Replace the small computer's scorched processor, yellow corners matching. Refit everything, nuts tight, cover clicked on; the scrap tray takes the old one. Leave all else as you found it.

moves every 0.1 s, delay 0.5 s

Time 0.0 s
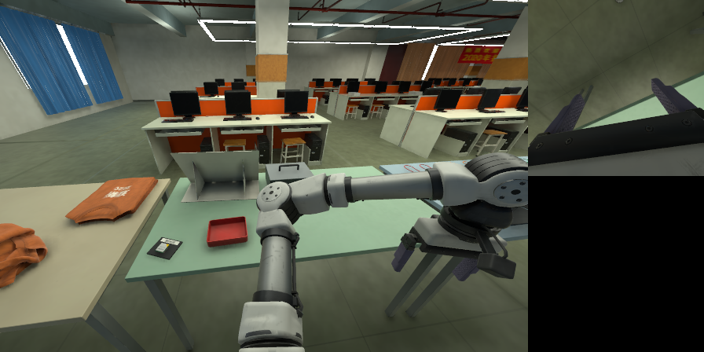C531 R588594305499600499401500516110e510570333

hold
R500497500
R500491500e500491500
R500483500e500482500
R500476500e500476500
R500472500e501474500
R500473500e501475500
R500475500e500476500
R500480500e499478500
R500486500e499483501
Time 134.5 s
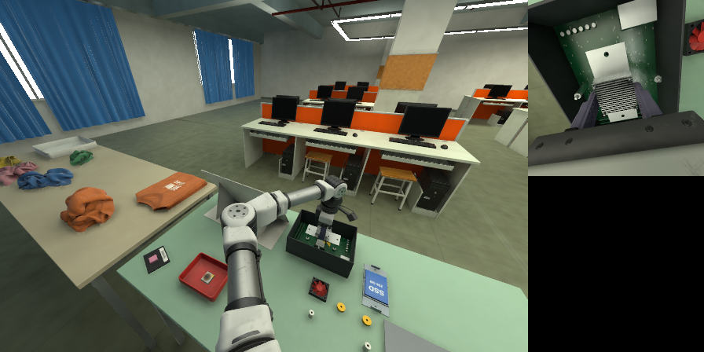C531 R563646377500600499452499412055e484586332

R500504500
R500504500
R500503500
R500503500
hold
hold
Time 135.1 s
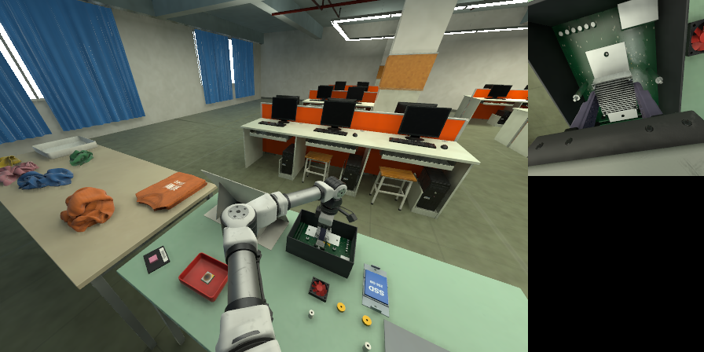C531 R563648377500600499452499412055e484586332

hold
R500502500
R500505500
R499509500e500508500
R499511500
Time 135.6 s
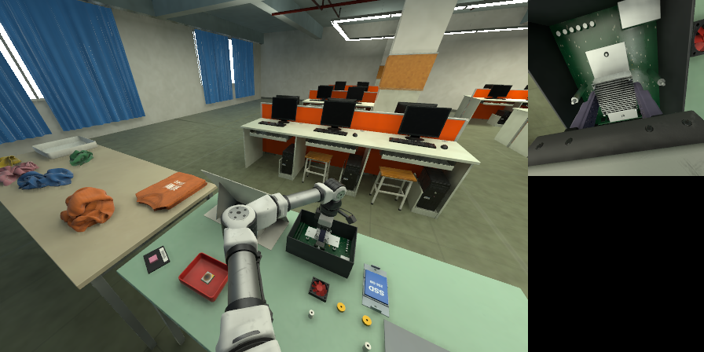C531 R563650377500600499452499412055e484587332

R499513500
R500513500
R500512500
R500510500
R500507500
R500504500
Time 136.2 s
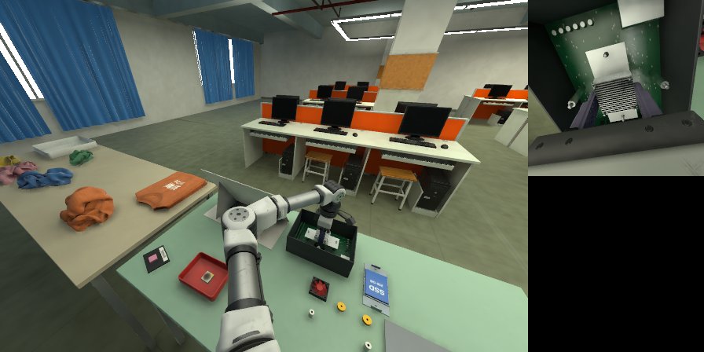C531 R563652377500600499452499412055e484589332

hold
hold
R500501500499500500513
hold
hold
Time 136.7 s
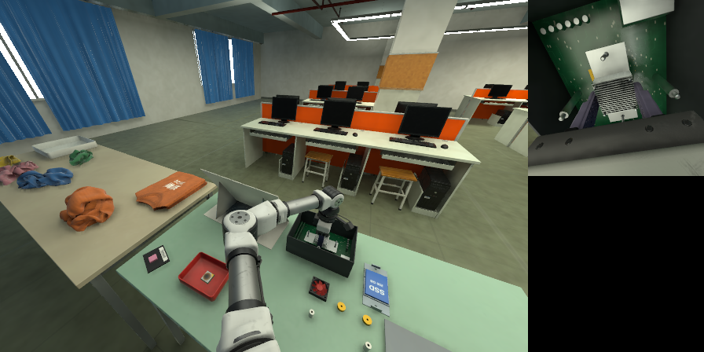C531 R563658377500600499452499412055e485592332

hold
hold
hold
R500495500
R500490500
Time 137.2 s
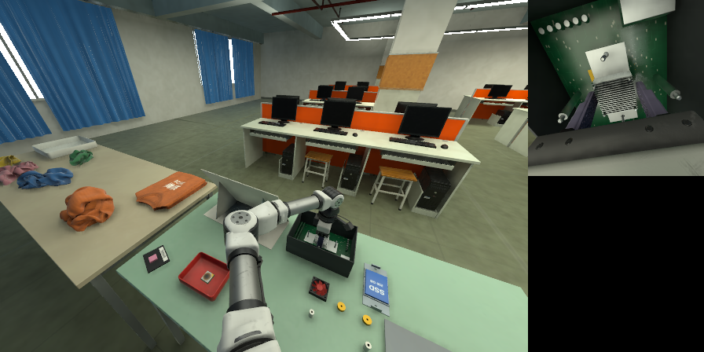C531 R563658377500600498452498412068e485592332

R500480500
R500471500500500500460
R500464498
R498461494
R495466484
R491474475
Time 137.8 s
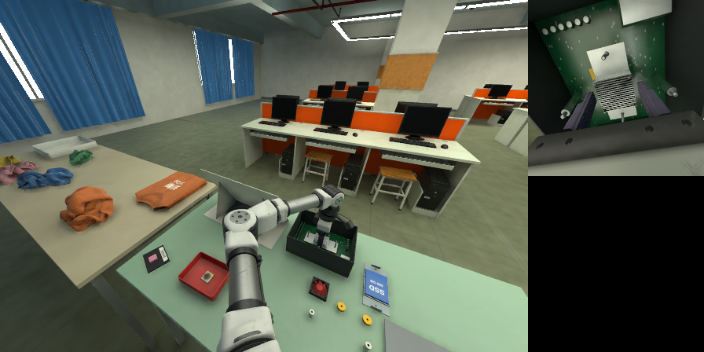C531 R563656377500600498452498412068e485591332

R486486463500500500500
R482494455e468502490
R481502449e466504488
R481508448e468505487
R481514448e471508487
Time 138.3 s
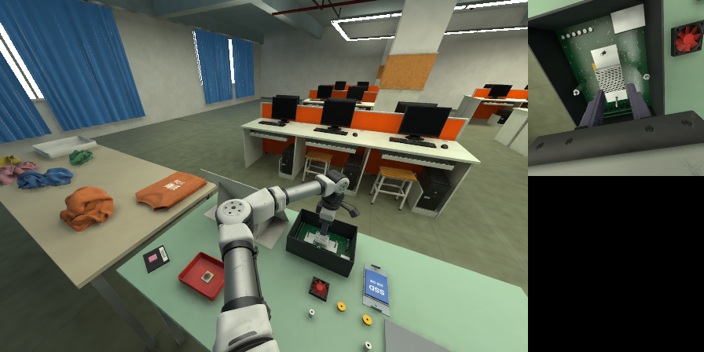C531 R561638373500600498452499412030e482582332

R481517449
R481519450
R481521450
R482523453500500501500
R483523456
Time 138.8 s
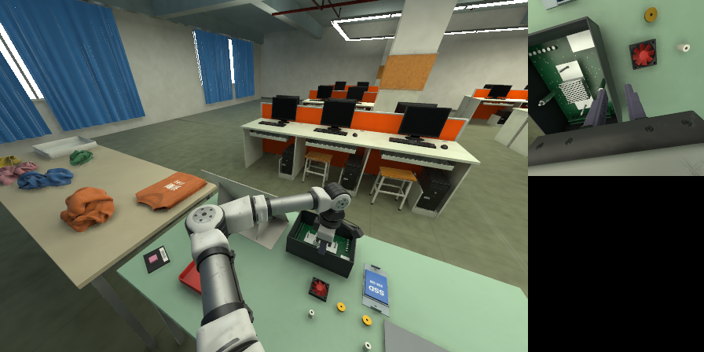C531 R552638349500600499452499412028e466582326

R486521463
R489518471
R493515481e493511494
R496511489
hold
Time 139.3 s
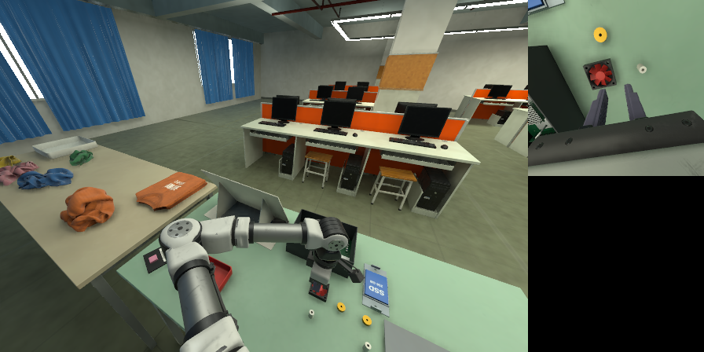C531 R543648324500600500452500412028e453587319

hold
R500500500
hold
R500501500
R499505501
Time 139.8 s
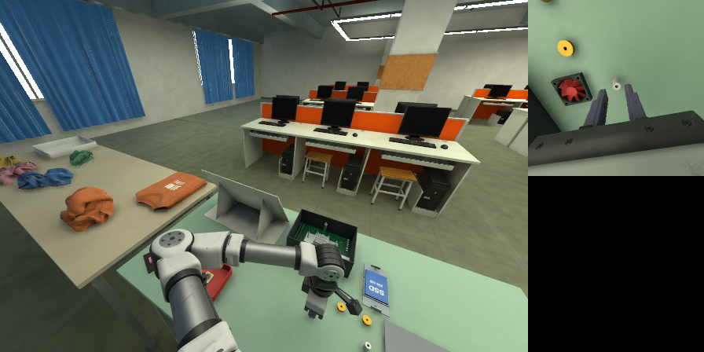C531 R538656312500600499452499412028e448592315

R499509501
R499515501
R499518500
R500517500
R500514500500500500494
R500509500
R500504500
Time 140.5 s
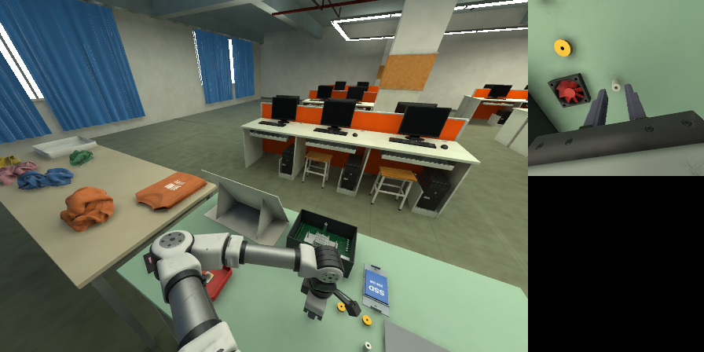C531 R538658312500600499452499412028e448593315

R500501500500499500494
hold
R500500500500500500494
hold
R500500500500500500495
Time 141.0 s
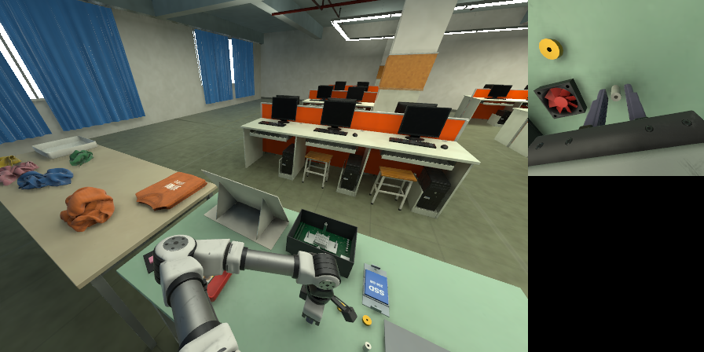C531 R538665312500600499452499412023e448596314

hold
R500500500500500500495
hold
hold
R500495500
R500489500
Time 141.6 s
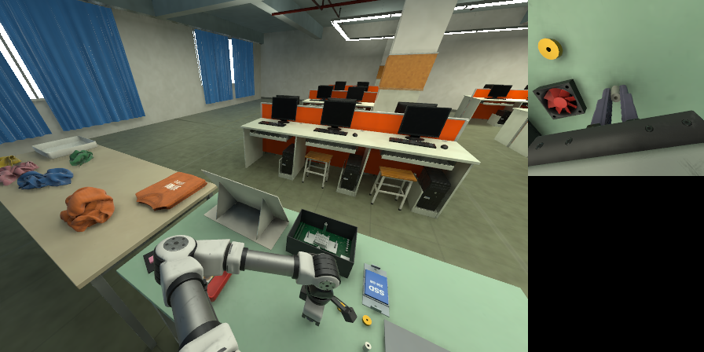C531 R538666312500600499452499412014e448596314

R501478503
R502469509e500487502
R504463521e502483504
R505462534e506482506
R507466544
R508472550
R509478555
R509483557
